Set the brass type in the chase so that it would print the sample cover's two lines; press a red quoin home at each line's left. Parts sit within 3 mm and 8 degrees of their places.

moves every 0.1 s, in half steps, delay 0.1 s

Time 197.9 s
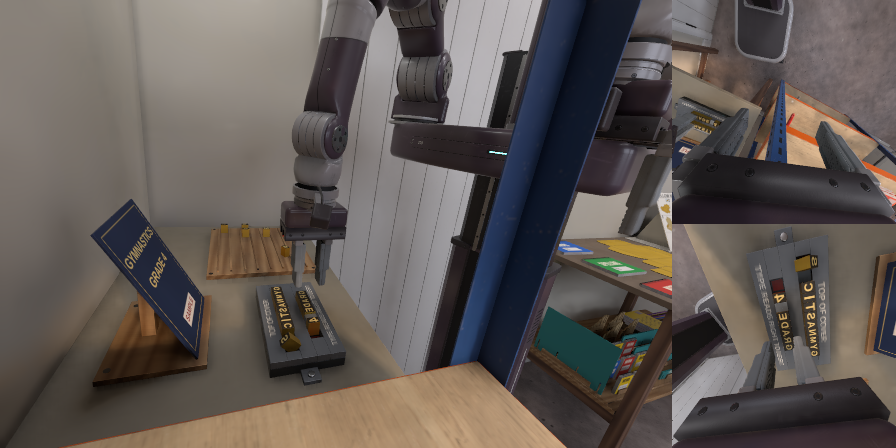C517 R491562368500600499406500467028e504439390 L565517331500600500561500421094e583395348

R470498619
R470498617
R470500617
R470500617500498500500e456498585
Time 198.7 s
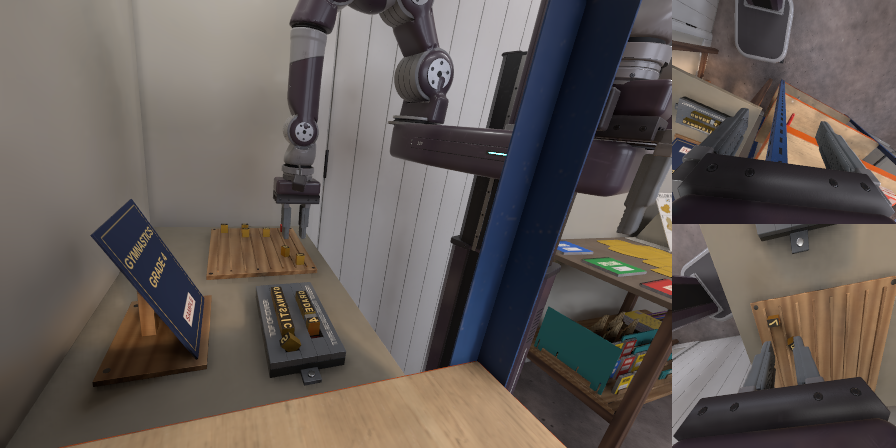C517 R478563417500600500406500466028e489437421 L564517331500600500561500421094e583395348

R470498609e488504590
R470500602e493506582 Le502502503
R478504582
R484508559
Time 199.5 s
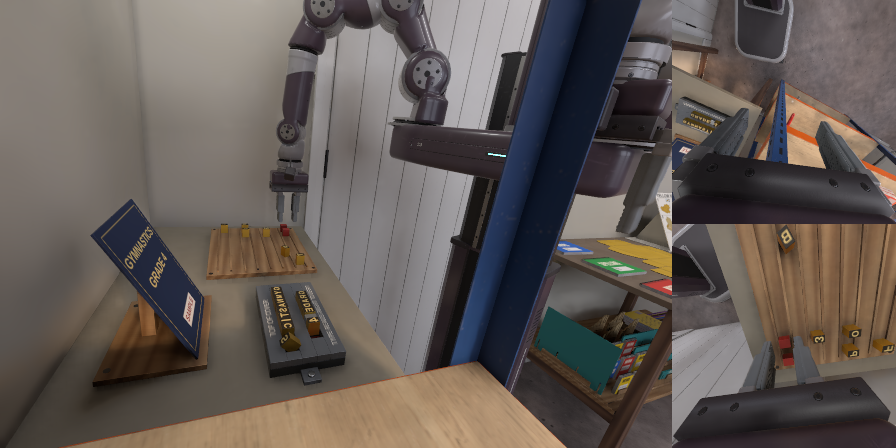C517 R469565449500600500406500466028e486440447 L564517332500600500561500421094e583395349

hold
R501498502500500500500
hold
hold
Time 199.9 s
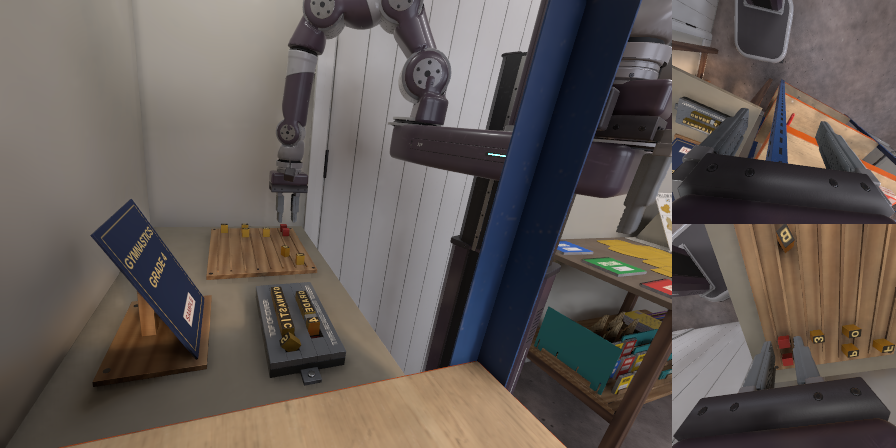C517 R469565449500600500406500466028e486440447 L564517331500600500561500421094e583395349

R502500499
hold
R503504498
R505514497500498500500
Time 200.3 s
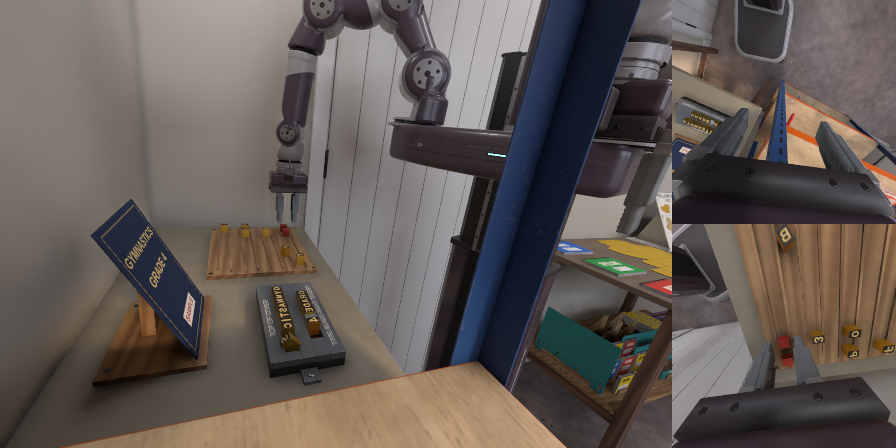C517 R469565449500600500406500466028e485440447 L564517331500600500561500421094e583395349

R503522498
R502524499
R503522501
R503516501
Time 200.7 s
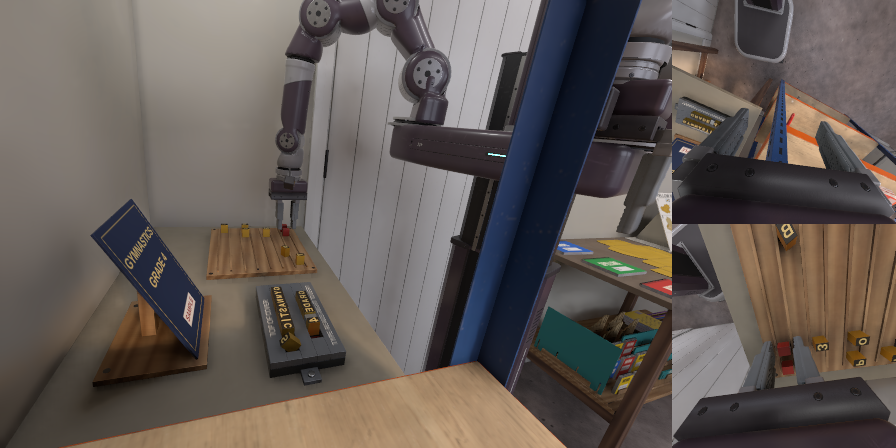C517 R469570449500600500406500465028e484444447 L564517331500600500561500421094e583395349

R502510499
hold
R503500501
R503500501500500500480
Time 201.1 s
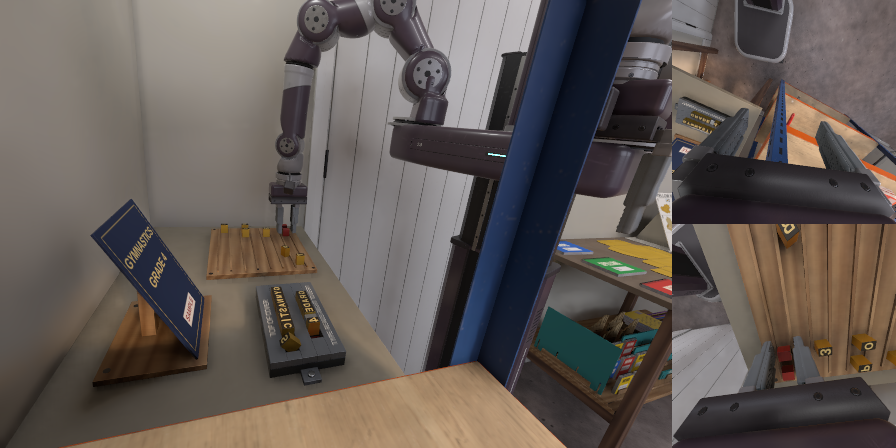C517 R470572449500600500406500465028e483447447 L564517331500600500561500421094e583395349

hold
hold
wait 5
R502496499
hold
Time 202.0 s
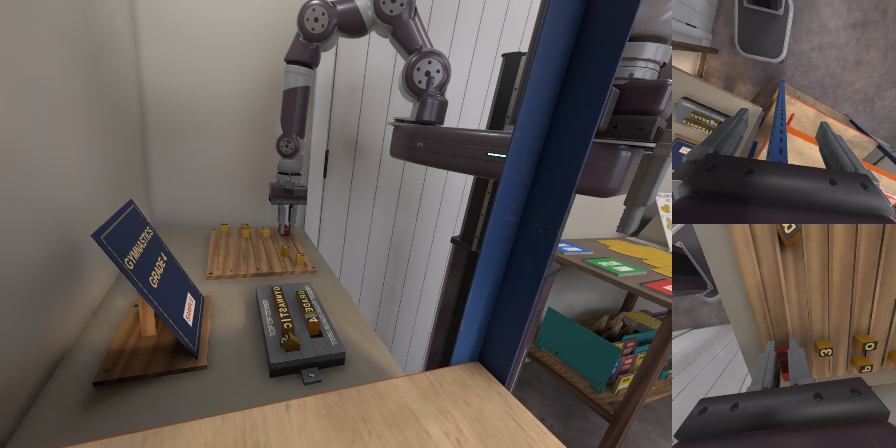C517 R470572449500600500406500465017e483447447 L564517331500600500561500421094e583395349

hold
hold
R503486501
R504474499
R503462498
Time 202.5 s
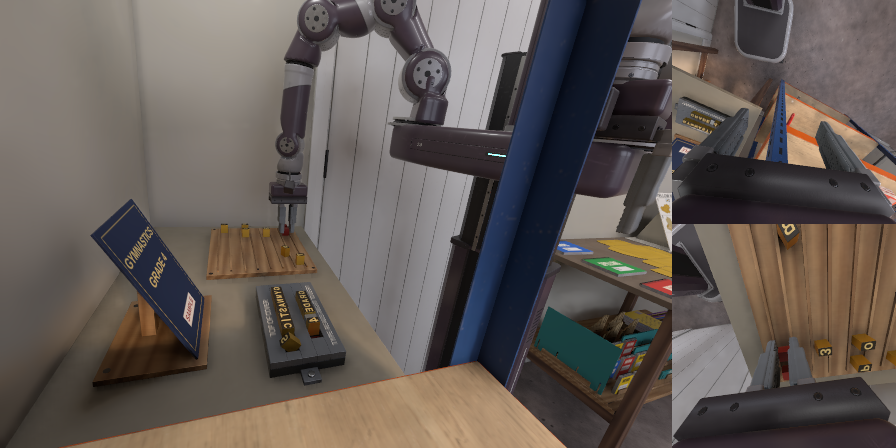C517 R470571449500600500406500465017e483446447 L564517331500600500561500421094e583395349

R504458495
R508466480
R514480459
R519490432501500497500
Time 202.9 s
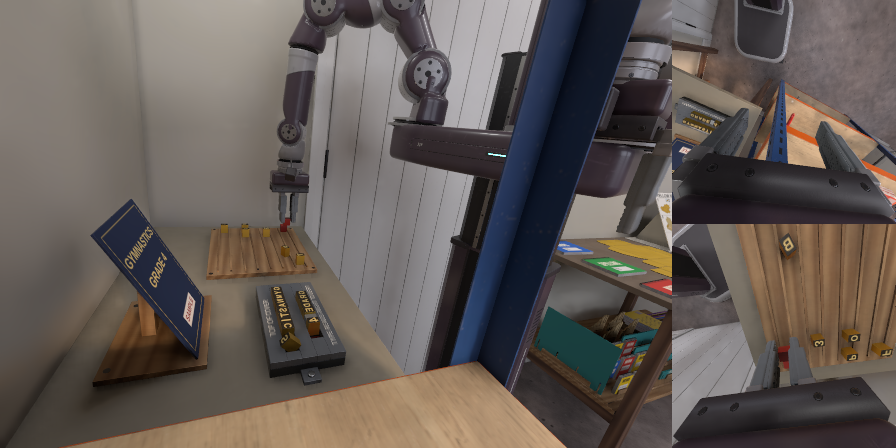C517 R470564447500600500406500465018e486439445 L565517332500600500561500421094e583395349

R528496409
R532498394501500497500
R535498387501500494500
R536498386
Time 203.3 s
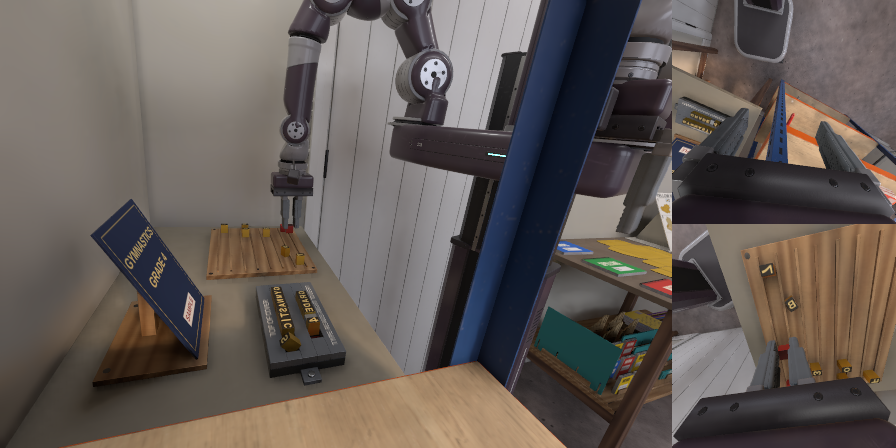C517 R475562428502600501406502465017e488437430 L564517331500600500561500421094e583395349

R535498387499500496500
R535500387
R534500386498500497500
R534498386499502496500
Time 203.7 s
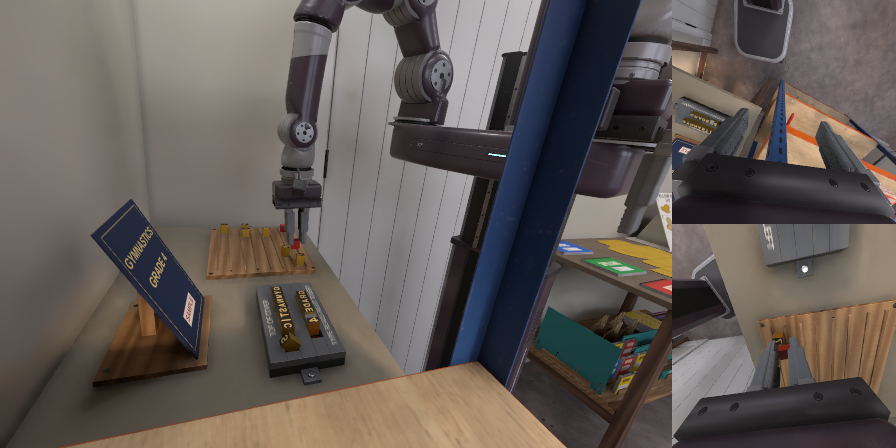C517 R482562402505600503406505465017e494438409 L564517331500600500561500421094e583395349

R532498384499502496500
R534498386499500496500
R534498386
R532500384498500497500
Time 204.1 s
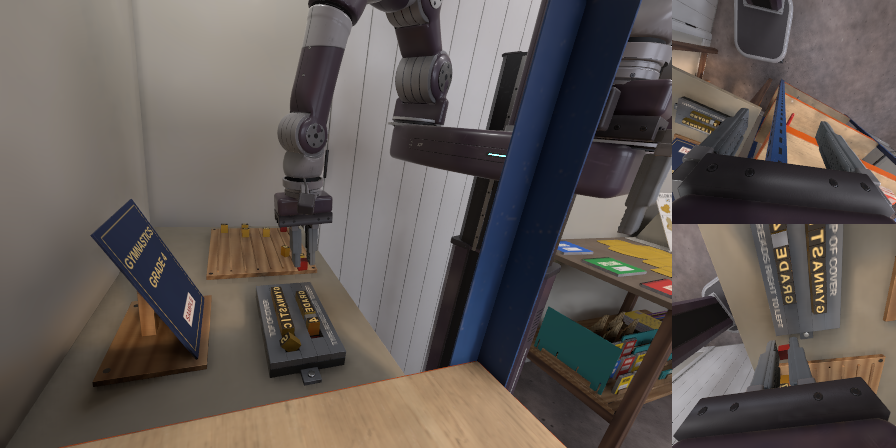C517 R489562377507600504406508466017e502441394 L565517331500600500561500421094e583395349

R534500386498502494500
R533500391
R529500403498500497500
R523506427
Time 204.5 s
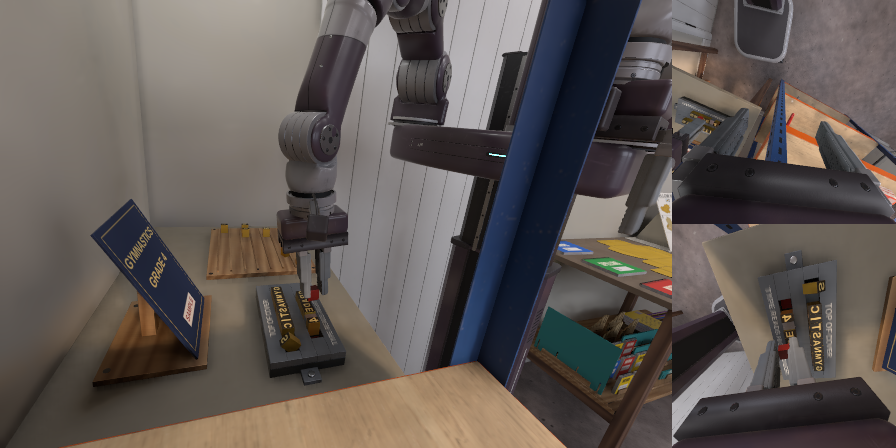C517 R497563350510599505406511467017e511449379 L565517331500600500561500421094e583395349

R514512452499500498500
R506510477
R503508493
hold
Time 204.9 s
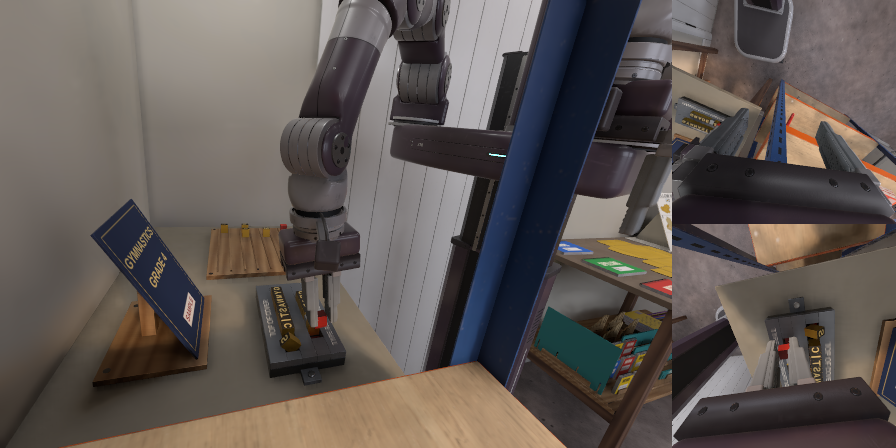C517 R500564341511599505407512466017e513453376 L565517331500600500561500421094e583395349

hold
hold
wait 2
R498498504
hold
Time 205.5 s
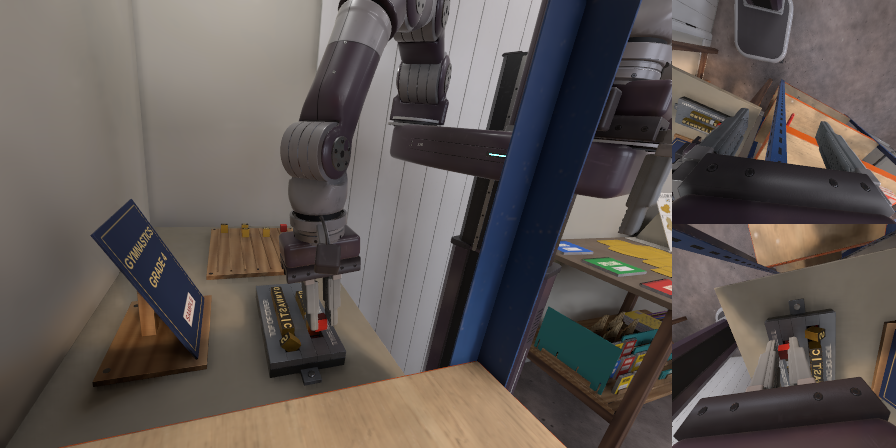C517 R500565340511599504407512466017e513454376 L565517331500600500561500421094e583395349

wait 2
R499500503
R498502504
R499506506
R499508506
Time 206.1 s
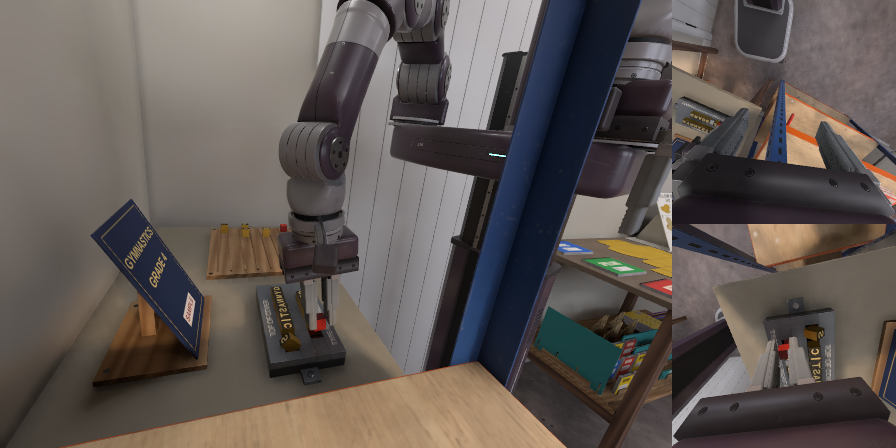C517 R499566341511599504407512466017e512454376 L565517331500600500561500421094e583395349

R501508504
R501508504
R501508504
R499506503
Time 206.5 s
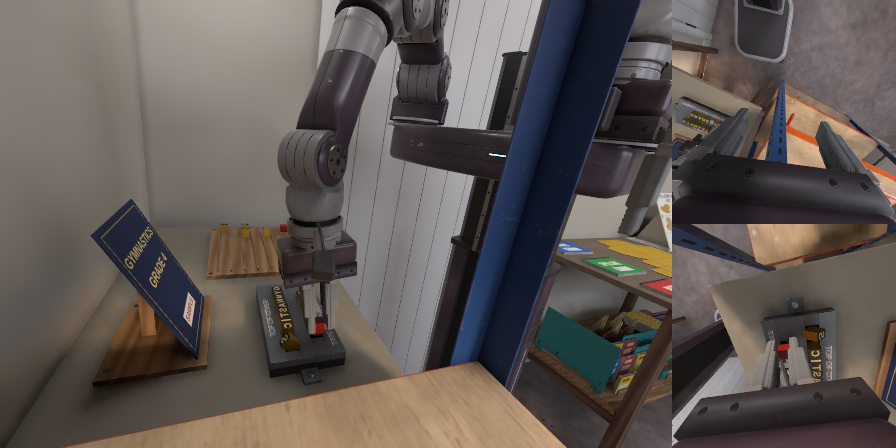C517 R499568341511599504407512466017e512456376 L565517331500600500561500421094e583395349

R499506503
R497506502
R496506501
R496506501498500504500
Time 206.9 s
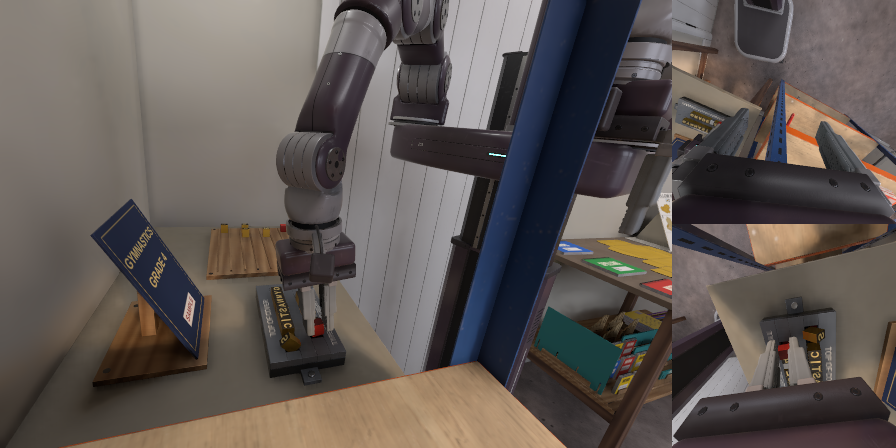C517 R498568341512599504407512467007e511456376 L565517331500600500561500421094e583395349

R497504502497500507500
hold
hold
hold
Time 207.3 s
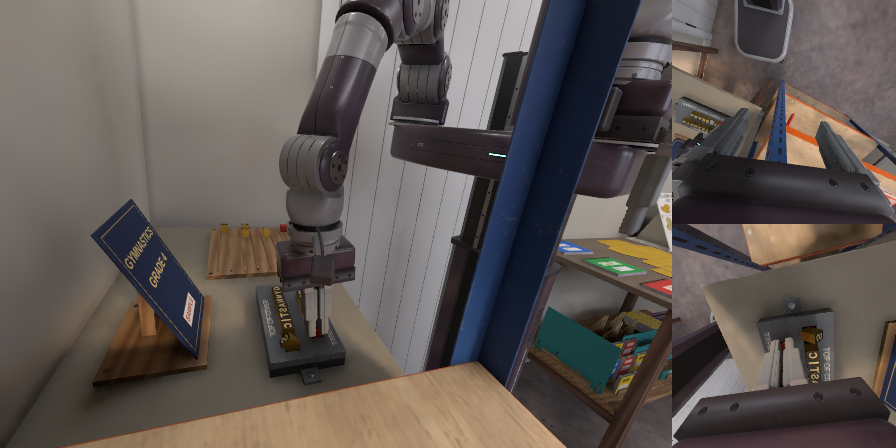C517 R498569341509600504406510467007e512457376 L565517331500600500561500421094e583395349

R498500501
hold
hold
R499500503
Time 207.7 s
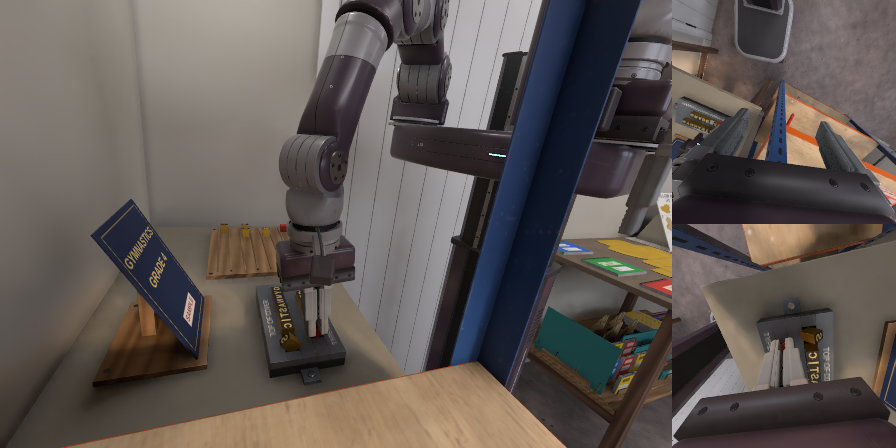C517 R498569341509600504406510467007e512456376 L565517331500600500561500421094e583395349

hold
R499496503
R501486502
R501478502500498500511
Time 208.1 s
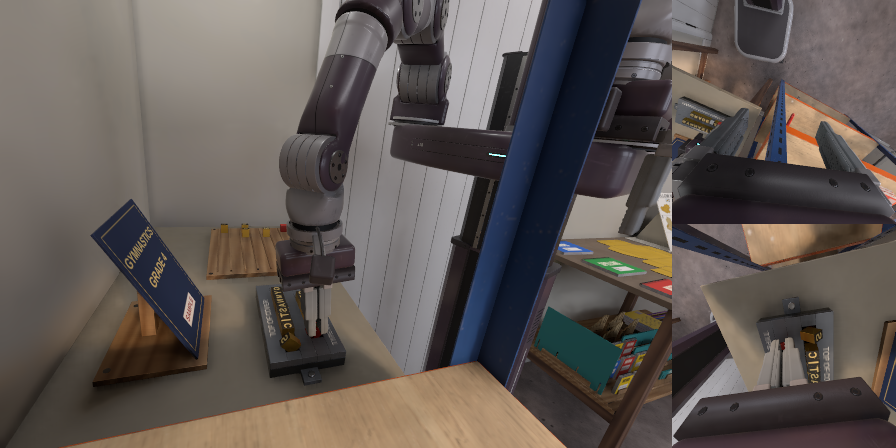C517 R498569341509600503406509467006e512456376 L565517331500600500561500421094e583395349

R499470503499494498500
R498472501499484498500
R493484497498466497500
R489496495496450493500
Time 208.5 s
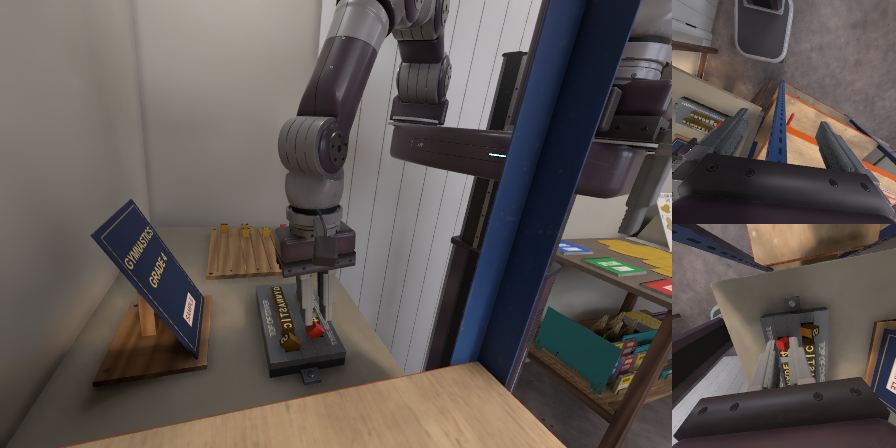C517 R497563341509600503408510461017e512452377 L565517331500600500561500421094e583395349

R486498493494436492500
R484498491493428490500
R486498493492424491500
R484498491489424491500
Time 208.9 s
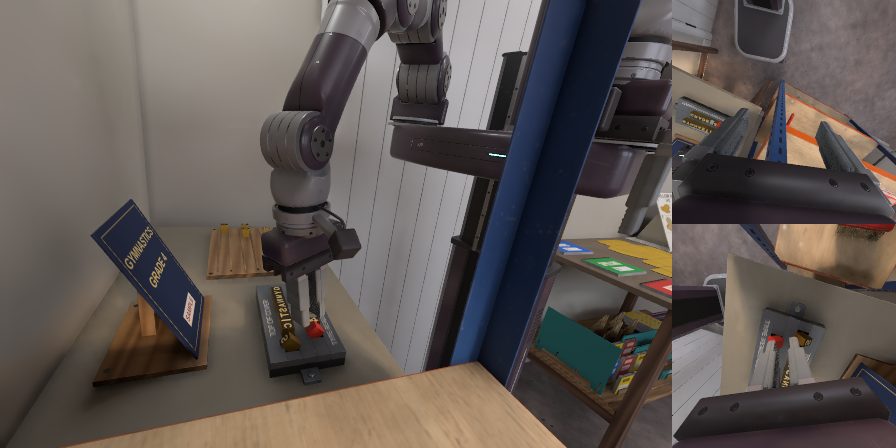C517 R494563339513599505436512424017e510455377 L565517331500600500561500421094e583395349

R486498493490424490500
R484498491489424491500
R484498491489426491500
R486500493489434491500
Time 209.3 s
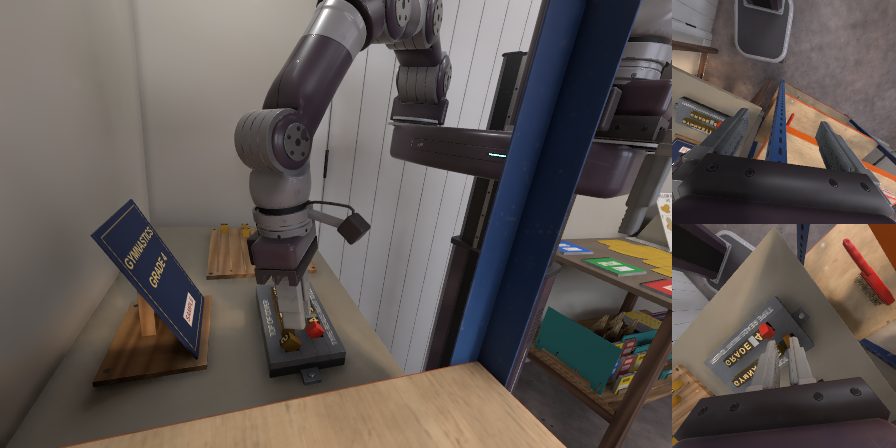C517 R491563337517598506490508401017e507459377 L565517331500600500561500421094e583395349

R489506495490448492500
R493508497492464496500
R498508501496480498500
R498506501
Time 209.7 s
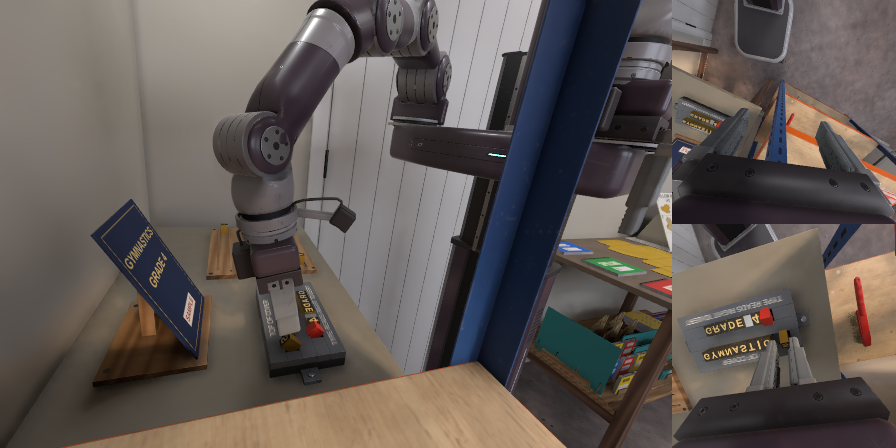C517 R488564335519598507531501405017e505463376 L565517331500600500561500421094e583395349

R500502500500498500500e498504497
R501500502e498500497
Re499500498
hold
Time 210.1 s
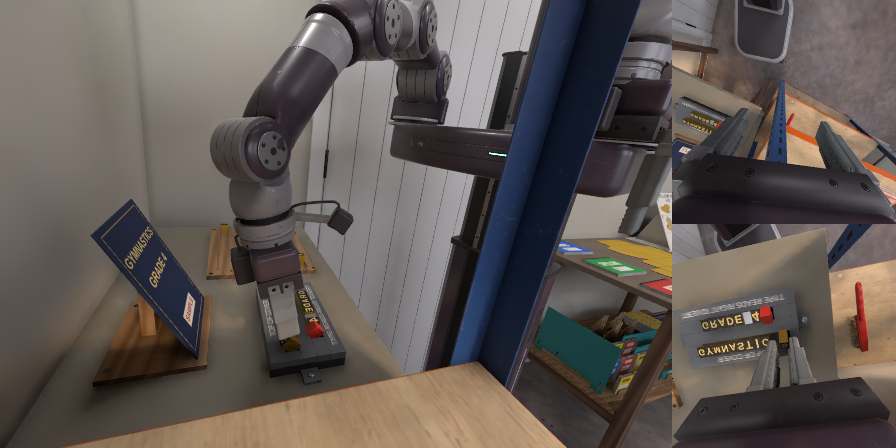C517 R488565335520598507534500406017e505464376 L565517331500600500561500421094e583395348

R501500502
R502504503
R502508503
R502510503
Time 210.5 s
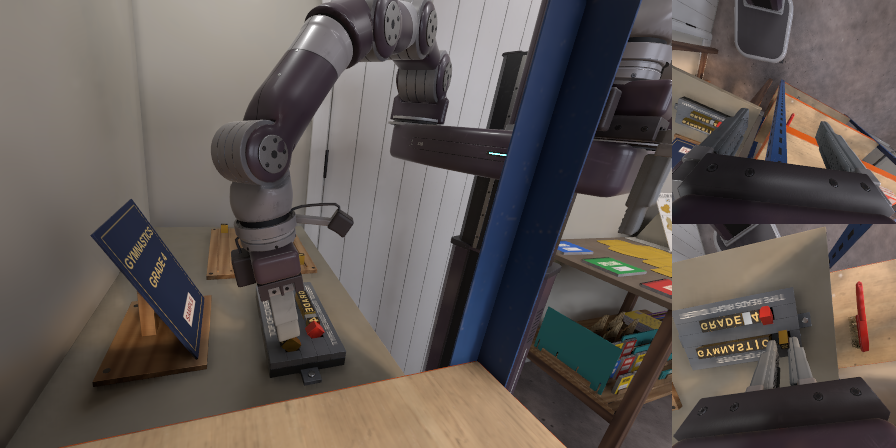C517 R488566335520598507534500406017e505465376 L565517331500600500561500421094e583395348

R502508503
R502508503
R502510503
R501510502
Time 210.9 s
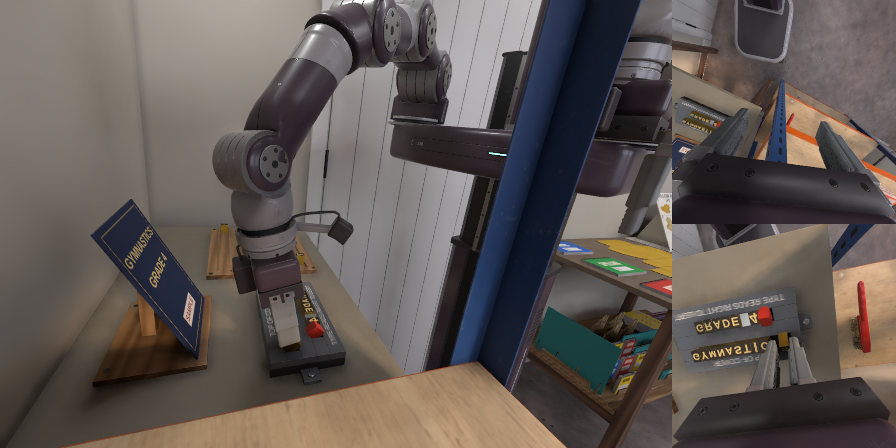C517 R489569335520598507534500406017e505466376 L565517331500600500561500421094e583395348

R501510502
R501508502
R502508503
R502506503
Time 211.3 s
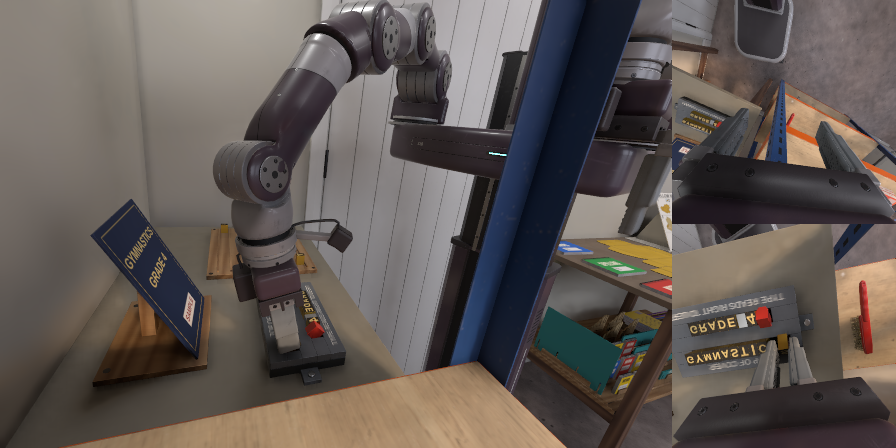C517 R489571335520598507534500406017e505469375 L565517331500600500561500421094e583395348

hold
hold
R501498502500502500490
hold
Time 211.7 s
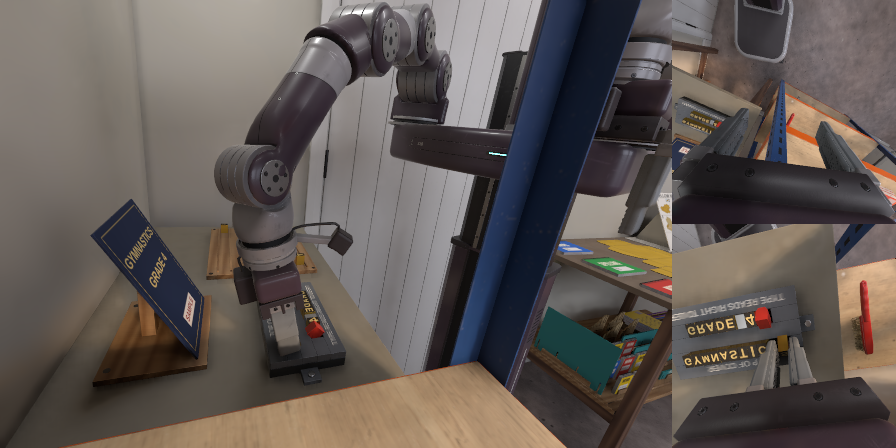C517 R489572336520598507534500406017e505470375 L565517331500600500561500421094e583395348

hold
hold
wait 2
R499488503
R499478503
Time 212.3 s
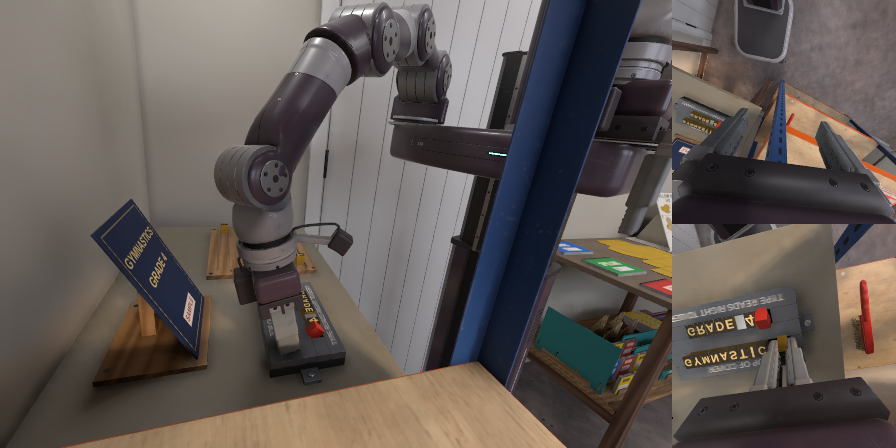C517 R489572336520598507533500406012e505470375 L565517331500600500561500421094e583395348

R501470502
R502464503
R501466512499500506500
R498472523496502512500
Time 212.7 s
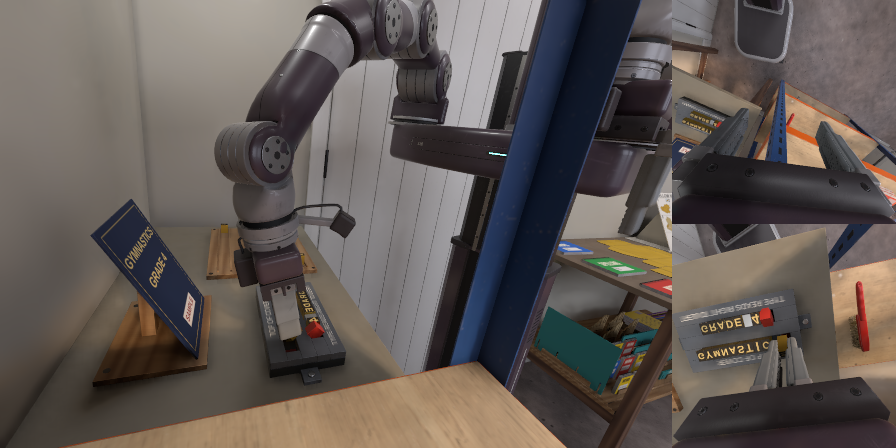C517 R489565336519598507533500406012e505464376 L565517331500600500561500421094e583395348

R500480539496506522500
R498486554494510531500
R497490563493512536500
R495492568494512538500
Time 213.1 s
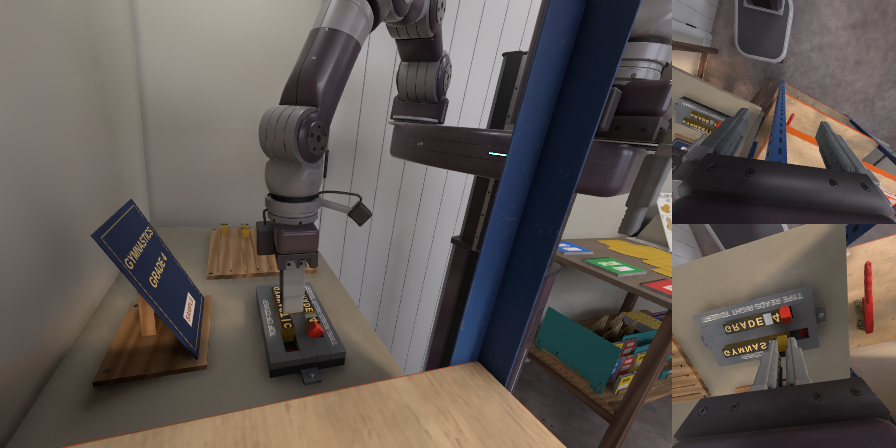C517 R488562345500600502527501404012e509450379 L565517331500600500561500421094e583395348

R497496567494512538500
R499498563492512539500
R499502563492510539500
R499504566492510539500
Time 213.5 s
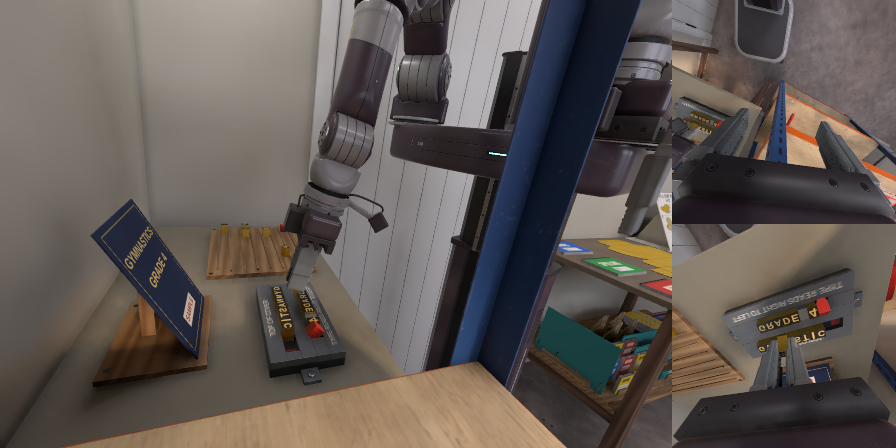C517 R488561359473596497518503402012e517444387 L565517331500600500561500421094e583395348

R496506565491512537500e554536570 Le501500502
R496506558490512536500e540528541
R496506544493508529500e523518513
R497504524495504518500e511512498
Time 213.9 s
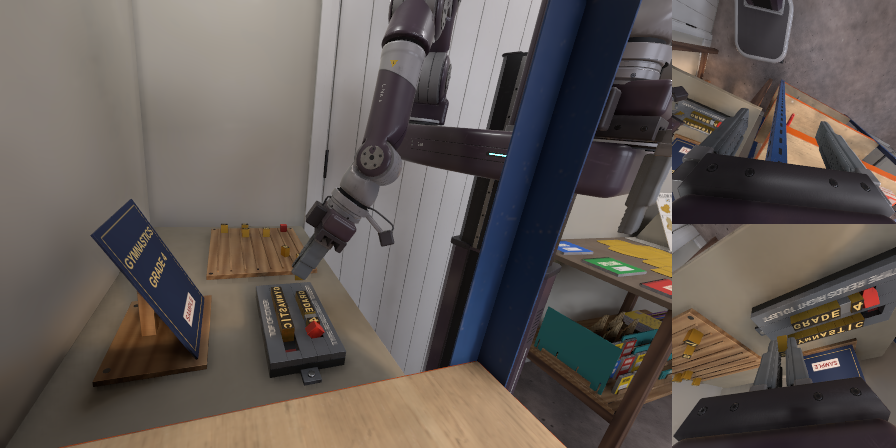C517 R487563372448586495510500400012e528450400 L565517331500600500561500421094e583395348

R498512511498502508500e501516487
R499522506e495518482
R501522502e495518482
R501516502e495512486
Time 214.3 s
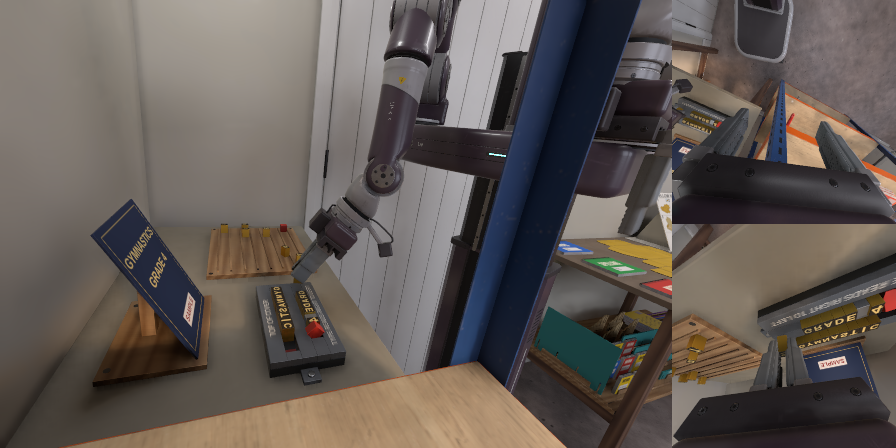C517 R487567374444582495508500400012e529453398 L565517331500600500561500421094e583395348

R501510502
R501506502
hold
R501500502e499502491
